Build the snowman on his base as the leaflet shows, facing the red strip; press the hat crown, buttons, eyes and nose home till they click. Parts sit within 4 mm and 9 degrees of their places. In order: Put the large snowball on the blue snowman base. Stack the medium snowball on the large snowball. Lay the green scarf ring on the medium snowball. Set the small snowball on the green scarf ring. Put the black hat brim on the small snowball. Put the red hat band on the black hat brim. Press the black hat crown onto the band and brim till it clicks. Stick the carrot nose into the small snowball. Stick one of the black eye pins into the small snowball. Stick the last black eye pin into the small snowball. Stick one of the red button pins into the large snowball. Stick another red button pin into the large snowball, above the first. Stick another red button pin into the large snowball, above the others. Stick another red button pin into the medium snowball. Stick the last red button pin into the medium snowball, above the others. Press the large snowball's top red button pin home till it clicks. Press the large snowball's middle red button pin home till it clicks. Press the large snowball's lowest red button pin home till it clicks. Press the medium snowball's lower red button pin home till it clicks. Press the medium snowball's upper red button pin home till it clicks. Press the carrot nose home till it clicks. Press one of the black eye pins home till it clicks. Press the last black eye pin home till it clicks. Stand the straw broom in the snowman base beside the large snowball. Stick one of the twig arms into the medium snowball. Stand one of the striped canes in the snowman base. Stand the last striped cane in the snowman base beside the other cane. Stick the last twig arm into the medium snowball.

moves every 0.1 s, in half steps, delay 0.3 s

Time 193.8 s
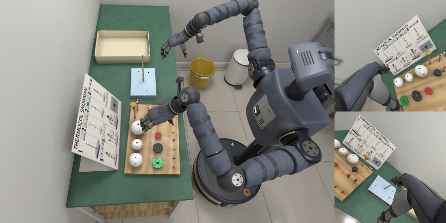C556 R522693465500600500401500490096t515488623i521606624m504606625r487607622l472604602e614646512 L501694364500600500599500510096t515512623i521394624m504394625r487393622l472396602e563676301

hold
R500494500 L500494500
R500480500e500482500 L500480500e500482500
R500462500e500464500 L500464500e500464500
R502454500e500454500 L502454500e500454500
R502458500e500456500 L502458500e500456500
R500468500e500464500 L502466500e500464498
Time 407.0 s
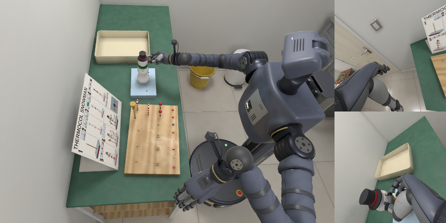C556 R486721484407528477487534593001t518535605i519557608m507544565r490542557l478541552e603729498 L530683294500600500588500547096t515512623i521394624m504394625r487393622l472396602e599668248

hold
hold
R497500499500498500500
R496500500500496500500
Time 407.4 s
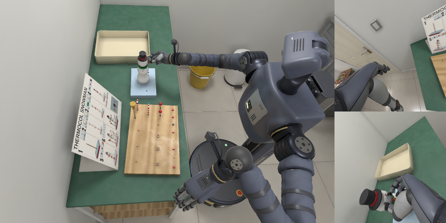C556 R486721484407528477487534593001t518535605i519557608m507544565r490542557l478541552e603729498 L530683294500600500588500547096t515512623i521394624m504394625r487393622l472396602e599668248

R496500500500496500500
R496500500500496500500
R496500500500496500500
R494500500500496500500
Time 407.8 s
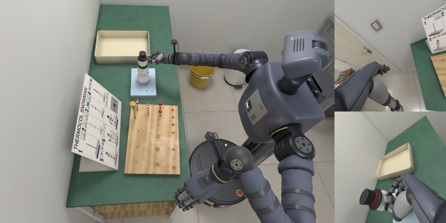C556 R486721484407528476486534593001t518535605i519557608m507544565r490542557l478541552e603729498 L530683294500600500588500547096t515512623i521394624m504394625r487393622l472396602e599668248

hold
Rt500501500
hold
hold
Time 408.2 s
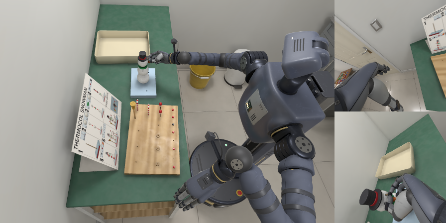C556 R485721484408528474484534593000t517535605i519557608m507544565r490542557l478541552e604728499 L530683294500600500588500547096t515512623i521394624m504394625r487393622l472396602e599668248

hold
hold
hold
R496498495
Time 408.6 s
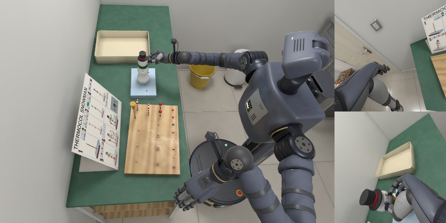C556 R485721484408528473483534593001t517535605i519557608m507544565r490542557l478541552e604728499 L530683294500600500588500547096t515512623i521394624m504394625r487393622l472396602e599668248

hold
R495498498
R494496500
R494498500
R494500500
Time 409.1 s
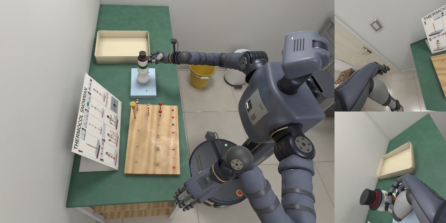C556 R485721484408528473483534593001t517535605i519557608m507544565r490542557l478541552e604728499 L530683294500600500588500547096t515512623i521394624m504394625r487393622l472396602e599668248

R496502500
R496502500
R495502498
R496502495
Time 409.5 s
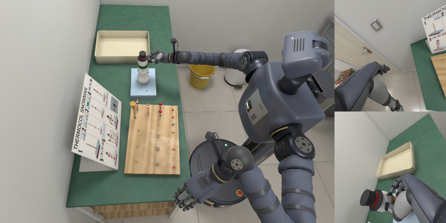C556 R485721485408528473483534593001t517535605i519556608m507544565r490542557l478541552e603728499 L530683294500600500588500547096t515512623i521394624m504394625r487393622l472396602e599668248

hold
R497500497
hold
hold
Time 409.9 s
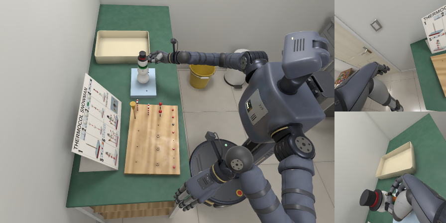C556 R485721485408528473483534593001t517535605i519556608m507544565r490542557l478541552e603728499 L531683294500600500588500547096t515512623i521394624m504394625r487393622l472396602e599668248

hold
R497500497500504500500
R500500496500510500500e487508490
R501500493500514500500e483512485
R501500493502516499500
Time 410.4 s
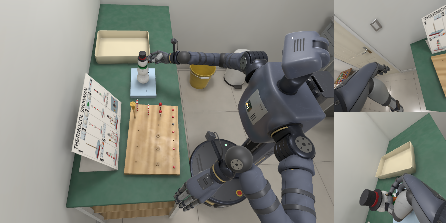C556 R485721485408528473484534593001t517535605i519556608m507544565r490542557l478541552e603728499 L530683294500600500588500547096t515512623i521394624m504394625r487393622l472396602e599668248

R501500493500518500500
R500500494500516500500
R500500494500514500500
R500498494500512500500
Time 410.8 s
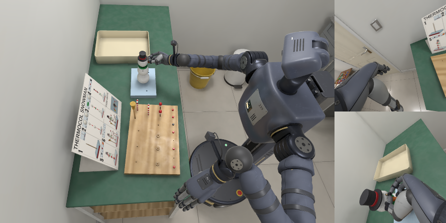C556 R485721484405528483493534594001t517535606i519557608m507544565r490542557l478541552e601731496 L530683294500600500588500547096t515512623i521394624m504394625r487393622l472396602e599668248

R500498496500508500500
R499500498
hold
hold
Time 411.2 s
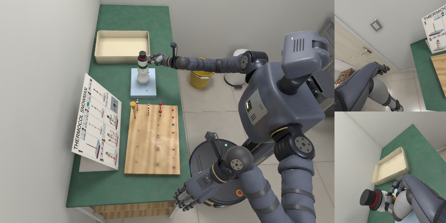C556 R486721483404528492502534594001t517535606i519557608m507544565r490542557l478541552e597734492 L530683294500600500588500547096t515512623i521394624m504394625r487393622l472396602e599668248

Ri501496498
Rt500501500i500499499
Rt500499500i500501500
Rt500497500i500502500
Rt500496501i500503500
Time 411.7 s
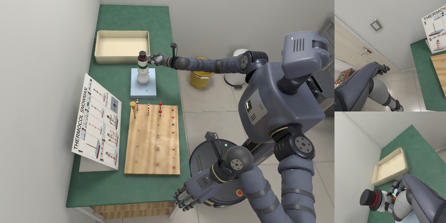C556 R486721483404528493503534594001t517535606i519557608m507544565r490542557l478541552e596734491 L530683294500600500588500547096t515512623i521394624m504394625r487393622l472396602e599668248

Rt500495502i499504500
Rt499491501i498510500m500499504r500498503l500499502
Rt500494500m500500506r500497504l501498503
Rt500497499m500500506r500499506l500499505
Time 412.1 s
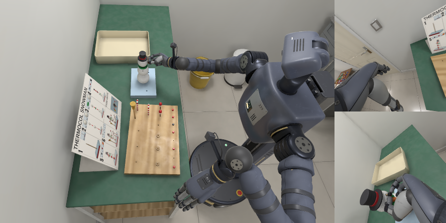C556 R486721483404528493503534594005t517532606i519559608m507544565r490542557l478541552e596734491 L530683294500600500588500547096t515512623i521394624m504394625r487393622l472396602e599668248

Rm500500505r500500505
Rm500500504l500500503
Ri500500499r500500502
hold
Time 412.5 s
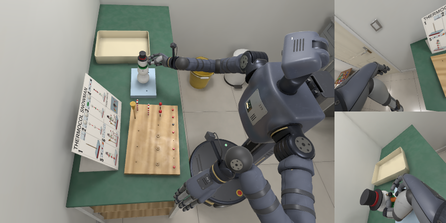C556 R486721483404528493503534594017t517524607i517568608m507544570r490540562l479539556e596734491 L530683294500600500588500547096t515512623i521394624m504394625r487393622l472396602e599668248

Rr500500501l501500501
hold
R503500501l500500501
R520500501e520508496
R541498501e536518488
R551494488502498499500
R551490471506496498500
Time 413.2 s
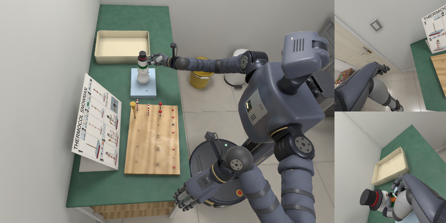C556 R486721483404528493503534594017t517525606i517569607m507544574r490540566l479539559e597734491 L530683294500600500588500547096t515512623i521394624m504394625r487393622l472396602e599668248

R537496453514488492500
R522506442523480487500
R513510441526476485500e496482521
R510510444526474483500
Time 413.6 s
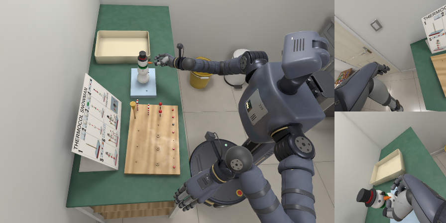C556 R495720480404528492502532595017t517525606i517569607m507544574r490540566l478539560e604737490 L530683294500600500588500547096t515512623i521394624m504394625r487393622l472396602e599668248

R510510449526474483500
R509510451528474484500
R509510453528474484500
R508510456526476483500e481480516
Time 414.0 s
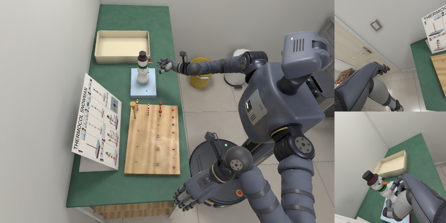C556 R499722468410541483488516598017t517525606i517569607m507544574r490540566l478539560e604734493 L530684294500600500588500547096t515512623i521394624m504394625r487393622l472396602e599668248

R506510457526476483500
R504510457526474485500
R504512457526474485500
R507512458526474483500
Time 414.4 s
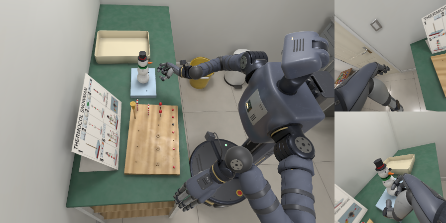C556 R502725457420555477471498596017t517525606i517569607m507544574r490540566l478539560e600731496 L530683294500600500588500547096t515512623i521394624m504394625r487393622l472396602e599668248

R508512460526476483500
R506512461526476483500
R505512459526474485500e469488497
R505514459526474485500
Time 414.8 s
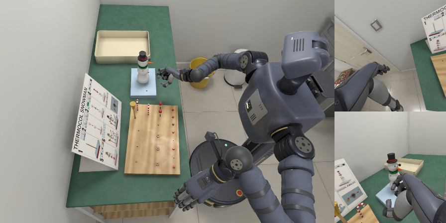C556 R503728448431568475453485587017t517525606i517569607m507544574r490540566l478539560e595728497 L530683294500600500588500547096t515512623i521394624m504394625r487393622l472396602e599668248

R508514460526476483500
R508514460526476483500
R508514460526474483500
R508516460526474483500
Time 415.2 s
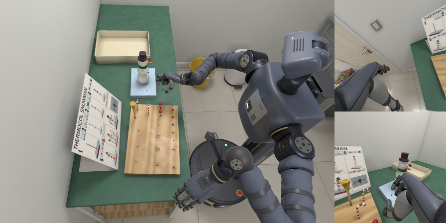C556 R505731440444580479436475573017t517525606i517569607m507544574r490540566l478539560e589727496 L530683294500600500588500547096t515512623i521394624m504394625r487393622l472396602e599668248

R508516460526476485500
R509518458526476485500
R509518458526474483500
R511520457526474483500e463496476
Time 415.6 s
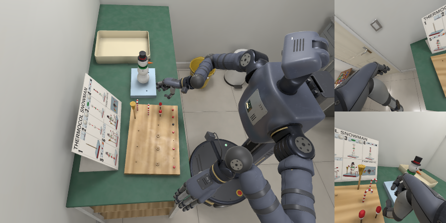C556 R507735432458590486421471554017t517525606i517569607m507544574r490540566l478539560e582727493 L530683294500600500588500547096t515512623i521394624m504394625r487393622l472396602e599668248

R513522458526476485500
R513524458526476485500
R515526455526476483500
R516528455526474483500
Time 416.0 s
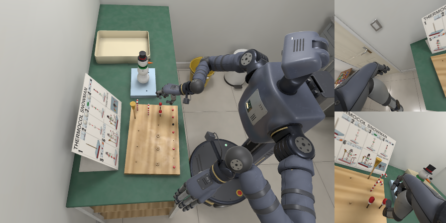C556 R510739423470595498410473533017t517525606i517569607m507544574r490540566l478539560e575727487 L530684294500600500588500547096t515512623i521394624m504394625r487393622l472396602e599668248

R521532455526474483500
R525536455526476485500
R532544457523478487500
R540552460519482488500
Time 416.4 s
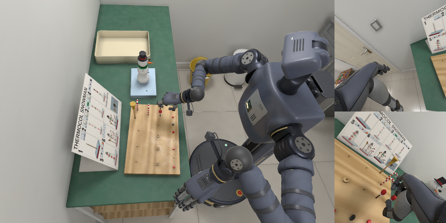C556 R513745414480597513403479511017t517525606i517569607m507544574r490540566l478539560e568728480 L530683294500600500588500547096t515512623i521394624m504394625r487393622l472396602e599668248

R538548472512490493500
R533538485e510512492
R519522494
hold
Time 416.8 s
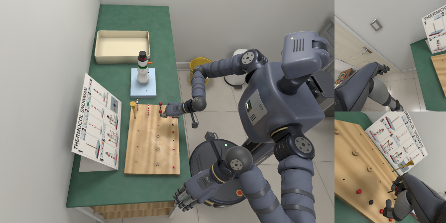C556 R520754406487595527401489492017t517525606i517569607m507544574r490540566l478539560e565731472 L530684294500600500588500547096t515512623i521394624m504394625r487393622l472396602e599668248

hold
hold
hold
R501514502
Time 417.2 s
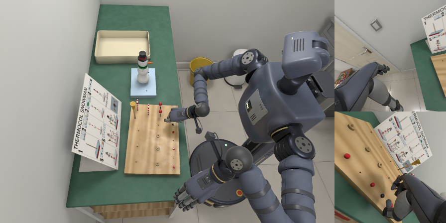C556 R525759404488595529401490491017t517525606i517569607m507544574r490540566l478539560e567733470 L530683294500600500588500547096t515512623i521394624m504394625r487393622l472396602e599667248

R500526500
R500528500497500499500
R502524499
R500520500500500500500
R500516500
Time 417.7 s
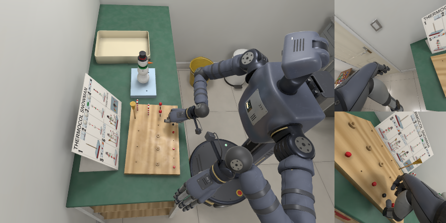C556 R525762404488595529401490491017t517525606i517569607m507544574r490540566l478539560e568733471 L530683294500600500588500547096t515512623i521394624m504394625r487393622l472396602e599668248

hold
hold
R500504500t501504501i501496501
hold
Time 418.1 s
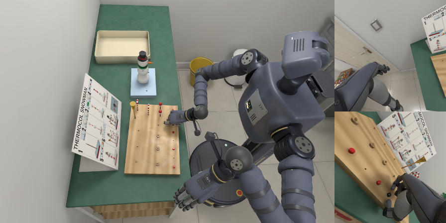C556 R525766404488595528401490491017t517525606i517569607m507544574r490540566l478539560e569734471 L530683294500600500588500547096t515512623i521394624m504394625r487393622l472396602e599667248

Ri500495500
Rt501503500i500494499
hold
Rt501502500i501495500
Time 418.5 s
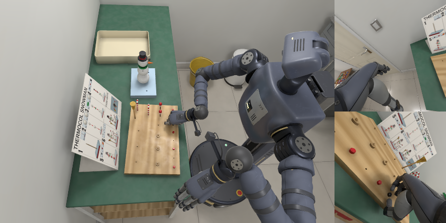C556 R525766403488595528401490491012t517527606i518565608m507544574r490540566l478539560e569734471 L530683294500600500588500547096t515512623i521394624m504394625r487393622l472396602e599667248

Rt501503501i501495501
Rt501503501
Rt501504501i501495500
Rt501504500i500500499
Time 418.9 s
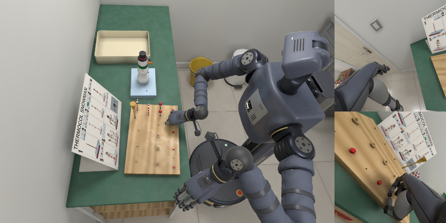C556 R525766403488595528401490491007t517530606i518559608m507544574r490540566l478539560e569734471 L530683294500600500588500547096t515512623i521394624m504394625r487393622l472396602e599668248

R501504502t501500500i500499499
Rt501502499i500496498m500500499r500500499l501500499
Rt501502499i501494498m500500497r500500497l501500497
hold
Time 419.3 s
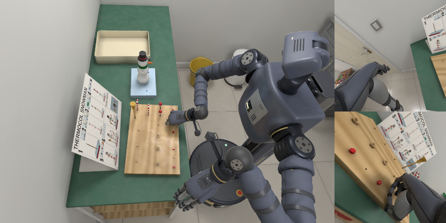C556 R525766403488595528401490491002t517533606i519557608m507544574r490540566l478539560e569734471 L530683294500600500588500547096t515512623i521394624m504394625r487393622l472396602e599668248

Rt501503499m500500497r500500497l501500497
Rm500500497r500500497l500500498
Rm500500497l500500498
R500502500t500502499m500500497r500500497l500500498
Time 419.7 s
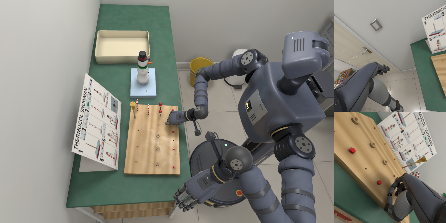C556 R525766404488595528401490491001t517534606i519556608m507544571r490540563l479539557e569734471 L530683294500600500588500547096t515512623i521394624m504394625r487393622l472396602e599668248

R500492500
R500482500m500500497r500501498l500501498
R500476500i500496498
R498474501t500501499i500497498m500500499r500502499
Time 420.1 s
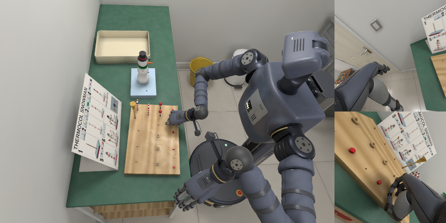C556 R525766404488595528401490491001t518534606i519556608m507544568r490540560l479539554e569734471 L530683294500600500588500547096t515512623i521394624m504394625r487393622l472396602e599668248

R486470501m500500501r500501501l500500501
R470464506499502503500m500500502
R456452513494506513500e481478512
R448444521490510523500e485476523
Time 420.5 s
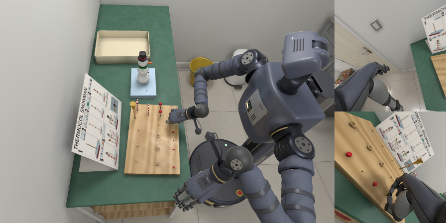C556 R524761404488595528401490491001t518534606i519556609m507544565r490541558l479540553e568734471 L530683294500600500588500547096t515512623i521394624m504394625r487393622l472396602e599668248

R451444528487510531500
R457448532485512534500
R464454534487512533500
R467460537487512533500
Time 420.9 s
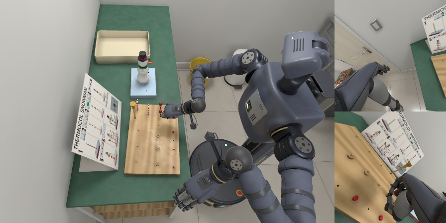C556 R514751407478595524402478496001t518534606i519557608m507544567r490542560l478540554e565730473 L530684294500600500588500547096t515512623i521394624m504394625r487393622l472396602e599667248

R471464540485514534500
R473468541485514534500
R476470542487512533500e520488533
R478472543487512533500e520488533
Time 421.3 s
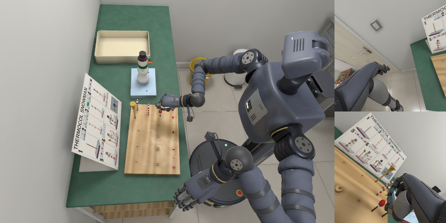C556 R506741414457589518411456508001t518534606i519557608m507544567r490542560l478540554e567727480 L530684294500600500588500547096t515512623i521394624m504394625r487393622l472396602e599667248

R480474542487512533500e523492530
R481476544487512533500e526494526
R482476546485514534500e525494525
R484478547485514534500
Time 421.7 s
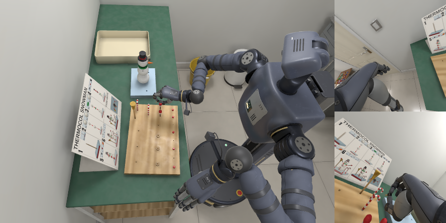C556 R500734423439578514425437521001t518534606i519557608m507544567r490542560l478540554e572725487 L530684294500600500588500547096t515512623i521394624m504394625r487393622l472396602e599668248

R485482549487512533500
R485482549487512533500
R486482551487514531500
R487482553485514532500
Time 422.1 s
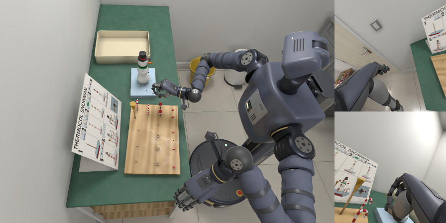C556 R496729433423562514445424535001t518534606i519557608m507544567r490542560l478540554e577724492 L530683294500600500588500547096t515512623i521394624m504394625r487393622l472396602e599667248

R485484555485514534500e512494513
R487484559487512533500
R488484561487512533500
R489486565487514533500
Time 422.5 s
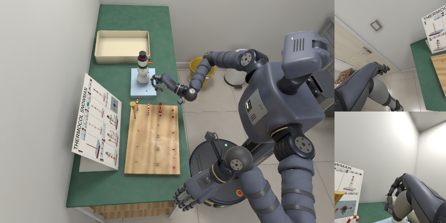C556 R492724444411544516468418547001t518534606i519557608m507544567r490542560l478540554e581723495 L530683294500600500588500547096t515512623i521394624m504394625r487393622l472396602e599667248

R490486573487514533500
R493488580487512531500e510488515
R497490590489510522500e514472529
R502494592494506511500
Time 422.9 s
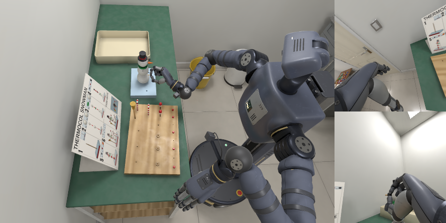C556 R489720457405523521493418557001t518534606i519557608m507544567r490542560l478540554e583722497 L530683294500600500588500547096t515512623i521394624m504394625r487393622l472396602e600667248

R509502572
R514510542
R511510517
hold
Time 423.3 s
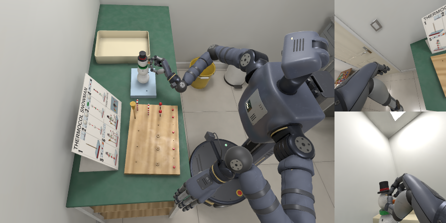C556 R489718476404511525508422562001t518534606i519557608m507544567r490542560l478540554e587717503 L530684294500600500588500547096t515512623i521394624m504394625r487393622l472396602e600668248

R500500500
hold
hold
hold
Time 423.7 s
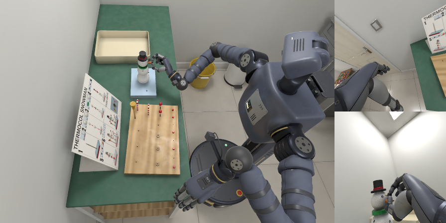C556 R491719480404511525508422562001t518534606i519557608m507544567r490542560l478540554e590714506 L530683294500600500588500547096t515512623i521394624m504394625r487393622l472396602e599667248

R499500498501498497500
R497500499
R496500501500496496500
R496500501500496494500
R496500500500494494500
R496500500500494494500
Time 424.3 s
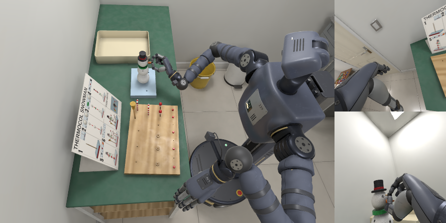C556 R490719479404512525506422562001t518534606i519557608m507544567r490542560l478540554e590714506 L530683294500600500588500547096t515512623i521394624m504394625r487393622l472396602e599667248

R496500500500496496500
R497500499500498496500
R499500498501498497500
R500498500
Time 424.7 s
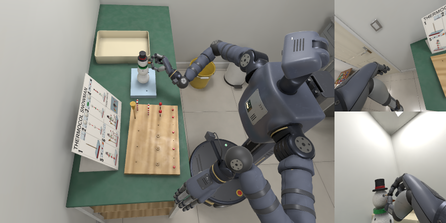C556 R489720480404516521500422562001t518534606i519557608m507544567r490542560l478540554e591712508 L530683294500600500588500547096t515512623i521394624m504394625r487393622l472396602e599667248

hold
hold
hold
R496500500
